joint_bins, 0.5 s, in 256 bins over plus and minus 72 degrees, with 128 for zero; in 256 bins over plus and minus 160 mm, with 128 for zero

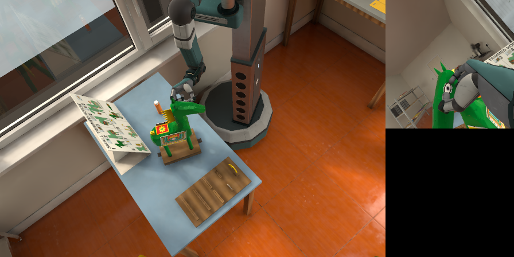R joints -91 83 108 -110 78, 12 539 1071, -61 79 1, 77 59 25, 18, tips 17 21 107, 18 63 109, 6 44 68. Torso joints 898. Base. Camera -427 1083 2108, 30 -38 -88, -91 -39 -14

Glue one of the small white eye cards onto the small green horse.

128 128 128 128 128 81 126 119 133 126 142 129 128 128 130 128 128 128 128
